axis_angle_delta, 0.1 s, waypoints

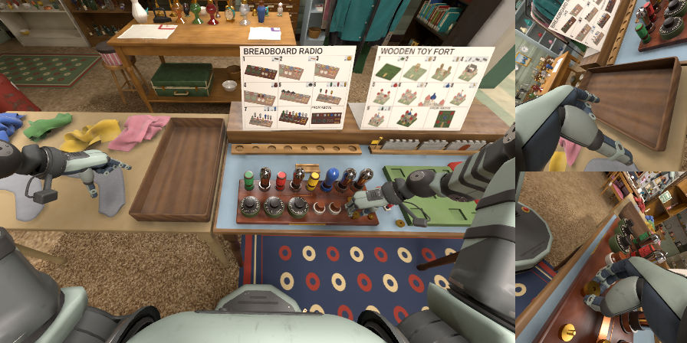R 398 -308 810, 1 0 -100, 10 100 0, 15, tips 15 25 104, 20 55 106, 5 50 104, -8 34 50. L 402 387 975, 0 0 -100, -86 50 0, 61, tips 12 11 103, 13 -89 104, 5 -36 62, -9 -34 55. Base. Camera 126 7 1396, 59 1 -80, 2 -100 0

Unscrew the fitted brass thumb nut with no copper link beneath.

right position: -0.3 0.1 0.1; rotation: 0.00 0.02 1.00 21.6; gripper: 0.1; thumb: 0.1 2.8 -1.2; index: -0.3 -1.7 -0.6; middle: -0.1 -0.8 -0.4; ring: 0.0 0.0 -0.1
left position: 0.0 0.0 -0.1; rotation: -0.46 -0.10 -0.89 0.6; gripper: 6.1; thumb: 0.0 0.0 0.0; index: 0.0 -0.1 0.0; middle: 0.0 0.0 0.0; ring: 0.0 0.0 0.0
base: 0.0 0.0 0.0
